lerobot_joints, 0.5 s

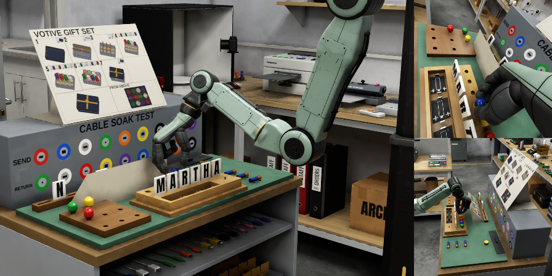R joints 3 12 107 21 -98 -29, 564 61 92, -18 -1 -98, 80 58 -15, 16, tips 19 37 148, 31 72 150, 8 72 150, -13 51 67. Torso joints 727. Base. Camera -462 1568 627, 51 -83 -24, -85 -52 1
{"j1.pos": 3.1, "j2.pos": 11.9, "j3.pos": 107.3, "j4.pos": 21.3, "j5.pos": -98.2, "j6.pos": -29.5, "grip.pos": 14, "thumb_x.pos": 19.3, "thumb_y.pos": 37.4, "thumb_z.pos": 148.1, "index_x.pos": 31.0, "index_y.pos": 71.6, "index_z.pos": 150.2, "middle_x.pos": 7.8, "middle_y.pos": 72.5, "middle_z.pos": 149.7, "ring_x.pos": -13.4, "ring_y.pos": 51.2, "ring_z.pos": 67.4, "t1.pos": 726.8, "forward.pos": 0.0, "left.pos": 0.0, "turn_left.pos": 0.0}

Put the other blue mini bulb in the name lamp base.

{"j1.pos": 3.2, "j2.pos": 11.6, "j3.pos": 106.9, "j4.pos": 21.3, "j5.pos": -97.7, "j6.pos": -29.7, "grip.pos": 17, "thumb_x.pos": 19.5, "thumb_y.pos": 36.0, "thumb_z.pos": 148.3, "index_x.pos": 31.0, "index_y.pos": 72.8, "index_z.pos": 150.2, "middle_x.pos": 7.8, "middle_y.pos": 74.9, "middle_z.pos": 149.9, "ring_x.pos": -13.3, "ring_y.pos": 51.0, "ring_z.pos": 67.2, "t1.pos": 726.8, "forward.pos": -0.1, "left.pos": 0.0, "turn_left.pos": 0.0}
